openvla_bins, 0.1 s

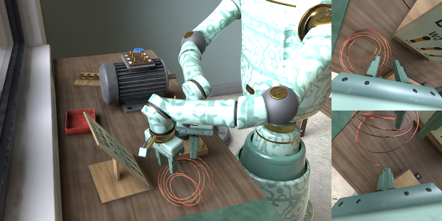R 88 138 1100, -3 96 28, -99 -7 14, 0. L 5 159 1025, 10 76 64, -68 -41 60, 38. Base. Camera 716, 0 -87 -49

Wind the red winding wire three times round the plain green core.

128 128 128 128 128 128 0 128 129 129 128 128 128 88 128 128 128
